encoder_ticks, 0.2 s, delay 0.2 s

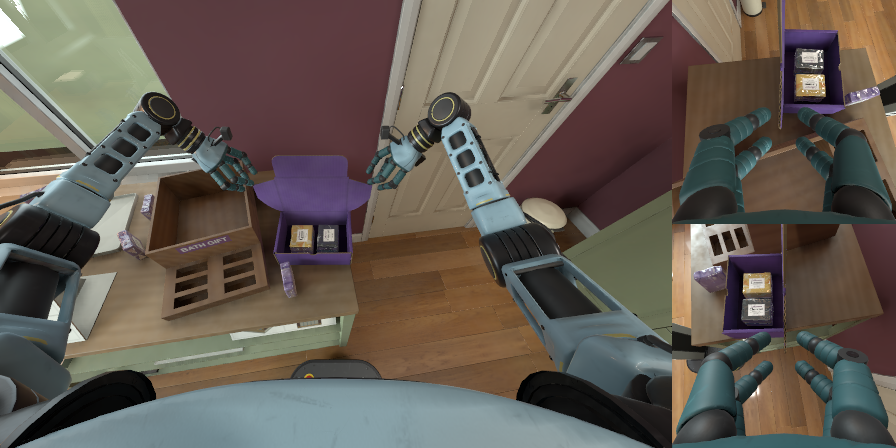R joints 54 17 -26 66 67 -98 26, 587 -109 1048, 0 57 -82, 100 -1 0, 26, tips 19 -21 131, 19 21 131, -19 21 131, -19 -21 131. L joints 68 44 -58 61 103 -88 14, 582 247 1048, 1 -57 -82, -100 -2 0, 27, tips 19 22 132, 19 -21 131, -19 -22 131, -19 22 131. Torso joints 787. Base. Head 0 54. Camera 127 1 1477, 58 0 -82, 0 -100 0
2660,2242,1753,2804,2809,930,2348,26,19,-21,131,19,21,131,-19,21,131,-19,-21,131,2823,2547,1383,2741,3215,1052,2204,27,19,22,132,19,-21,131,-19,-22,131,-19,22,131,787,0,0,2048,2049,2668

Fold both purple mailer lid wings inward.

2649,2236,1748,2806,2801,944,2354,26,19,-21,131,19,21,131,-19,21,131,-19,-21,131,2819,2541,1370,2742,3217,1070,2205,27,19,22,132,19,-22,131,-19,-22,131,-19,22,131,787,0,0,2048,2049,2668
